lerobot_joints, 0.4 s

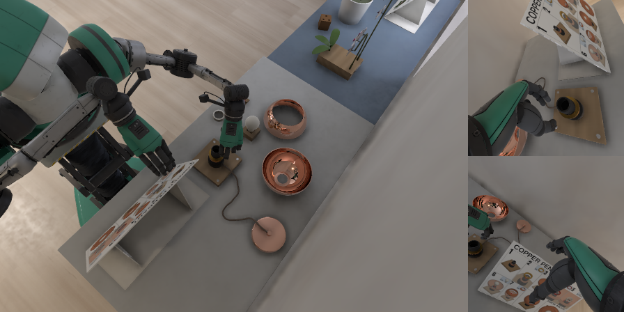R joints 125 14 -82 101 -98 97 -94, 425 75 363, 0 0 -100, 100 0 0, 96, tips 15 -12 123, 21 106 124, 4 106 125, -13 107 122, -28 104 102. L joints 34 53 -9 101 80 -90 -36, 487 310 139, -4 7 -100, -54 84 8, 38, tips 15 -19 125, 24 -72 125, 7 -72 125, -10 -40 66, -22 -39 59. Torso joints 242. Base. Camera 790 -115 1100, -24 39 -89, 78 63 6
{"right_j1.pos": 125.1, "right_j2.pos": 14.0, "right_j3.pos": -82.2, "right_j4.pos": 101.4, "right_j5.pos": -97.7, "right_j6.pos": 97.2, "right_j7.pos": -93.7, "right_grip.pos": 100, "right_thumb_x.pos": 14.9, "right_thumb_y.pos": -12.0, "right_thumb_z.pos": 123.1, "right_index_x.pos": 21.1, "right_index_y.pos": 105.6, "right_index_z.pos": 124.2, "right_middle_x.pos": 3.9, "right_middle_y.pos": 106.3, "right_middle_z.pos": 125.3, "right_ring_x.pos": -12.5, "right_ring_y.pos": 106.7, "right_ring_z.pos": 121.6, "right_little_x.pos": -28.2, "right_little_y.pos": 104.3, "right_little_z.pos": 102.2, "left_j1.pos": 34.2, "left_j2.pos": 53.0, "left_j3.pos": -8.9, "left_j4.pos": 101.4, "left_j5.pos": 79.8, "left_j6.pos": -90.4, "left_j7.pos": -36.5, "left_grip.pos": 39, "left_thumb_x.pos": 15.3, "left_thumb_y.pos": -19.2, "left_thumb_z.pos": 124.7, "left_index_x.pos": 24.0, "left_index_y.pos": -72.3, "left_index_z.pos": 125.5, "left_middle_x.pos": 6.5, "left_middle_y.pos": -71.8, "left_middle_z.pos": 125.3, "left_ring_x.pos": -9.9, "left_ring_y.pos": -40.1, "left_ring_z.pos": 66.3, "left_little_x.pos": -21.7, "left_little_y.pos": -39.4, "left_little_z.pos": 59.4, "t1.pos": 242.0, "forward.pos": 0.0, "left.pos": 0.0, "turn_left.pos": 0.0}

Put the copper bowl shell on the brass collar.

{"right_j1.pos": 125.1, "right_j2.pos": 14.0, "right_j3.pos": -82.1, "right_j4.pos": 101.4, "right_j5.pos": -97.7, "right_j6.pos": 97.2, "right_j7.pos": -93.8, "right_grip.pos": 100, "right_thumb_x.pos": 14.9, "right_thumb_y.pos": -12.0, "right_thumb_z.pos": 123.1, "right_index_x.pos": 21.1, "right_index_y.pos": 105.6, "right_index_z.pos": 124.3, "right_middle_x.pos": 3.9, "right_middle_y.pos": 106.3, "right_middle_z.pos": 125.3, "right_ring_x.pos": -12.6, "right_ring_y.pos": 106.7, "right_ring_z.pos": 121.6, "right_little_x.pos": -28.2, "right_little_y.pos": 104.3, "right_little_z.pos": 102.2, "left_j1.pos": 56.9, "left_j2.pos": 46.5, "left_j3.pos": -25.8, "left_j4.pos": 78.3, "left_j5.pos": 81.9, "left_j6.pos": -105.6, "left_j7.pos": -71.6, "left_grip.pos": 30, "left_thumb_x.pos": 15.4, "left_thumb_y.pos": -26.5, "left_thumb_z.pos": 123.7, "left_index_x.pos": 23.0, "left_index_y.pos": -67.4, "left_index_z.pos": 124.4, "left_middle_x.pos": 6.5, "left_middle_y.pos": -65.7, "left_middle_z.pos": 124.2, "left_ring_x.pos": -9.9, "left_ring_y.pos": -40.1, "left_ring_z.pos": 65.3, "left_little_x.pos": -21.5, "left_little_y.pos": -39.5, "left_little_z.pos": 59.4, "t1.pos": 241.6, "forward.pos": 0.0, "left.pos": 0.0, "turn_left.pos": 0.0}
